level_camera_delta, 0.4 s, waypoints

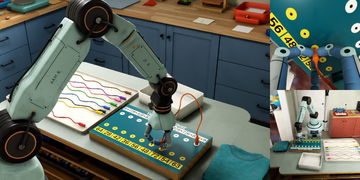R 79 810 1035, 0 100 0, 99 0 -13, 10, tips 0 -12 133, 12 6 134, -12 6 134. Base. Camera 1669, -1 49 87, 100 2 0

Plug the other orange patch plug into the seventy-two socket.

R500511500500500500497t500519485i474486475m525486475 B500500500
